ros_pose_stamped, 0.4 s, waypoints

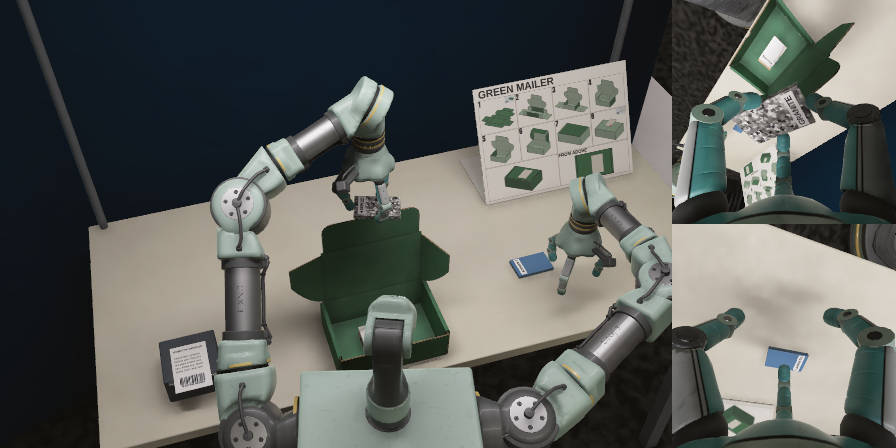R 550 -433 84, 0 0 -100, 0 100 0, 97, tips 0 -56 146, 49 29 147, -49 29 147. L 480 16 380, 0 0 -100, 4 100 0, 59, tips 0 36 146, 32 -19 146, -34 -20 146. Base. Camera -606 33 1409, 71 3 -70, 0 -100 -4
right_pose: {position: {x: 0.5497, y: -0.4332, z: 0.0841}, orientation: {x: 0.001, y: 1.000, z: 0.000, w: 0.001}}
right_gripper: {position: 0.0971}
right_thumb: {thumb_x: 0.0000, thumb_y: -0.0565, thumb_z: 0.1463}
right_index: {index_x: 0.0489, index_y: 0.0286, index_z: 0.1468}
right_middle: {middle_x: -0.0488, middle_y: 0.0285, middle_z: 0.1469}
left_pose: {position: {x: 0.4803, y: 0.0159, z: 0.3796}, orientation: {x: 0.018, y: 1.000, z: 0.001, w: 0.001}}
left_gripper: {position: 0.0589}
left_thumb: {thumb_x: 0.0000, thumb_y: 0.0357, thumb_z: 0.1459}
left_index: {index_x: 0.0324, index_y: -0.0190, index_z: 0.1463}
left_middle: {middle_x: -0.0335, middle_y: -0.0202, middle_z: 0.1464}
base: {forward: 0.0000, left: 0.0000, turn_left: 0.000}

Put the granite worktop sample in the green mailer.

right_pose: {position: {x: 0.5504, y: -0.4350, z: 0.0825}, orientation: {x: 0.001, y: 1.000, z: 0.001, w: 0.000}}
right_gripper: {position: 0.0974}
right_thumb: {thumb_x: 0.0000, thumb_y: -0.0562, thumb_z: 0.1463}
right_index: {index_x: 0.0492, index_y: 0.0288, index_z: 0.1468}
right_middle: {middle_x: -0.0497, middle_y: 0.0289, middle_z: 0.1466}
left_pose: {position: {x: 0.4815, y: 0.0128, z: 0.3792}, orientation: {x: 0.013, y: 1.000, z: 0.002, w: 0.001}}
left_gripper: {position: 0.0444}
left_thumb: {thumb_x: 0.0000, thumb_y: 0.0307, thumb_z: 0.1449}
left_index: {index_x: 0.0184, index_y: -0.0160, index_z: 0.1433}
left_middle: {middle_x: -0.0198, middle_y: -0.0153, middle_z: 0.1433}
base: {forward: -0.0208, left: -0.0968, turn_left: 0.191}
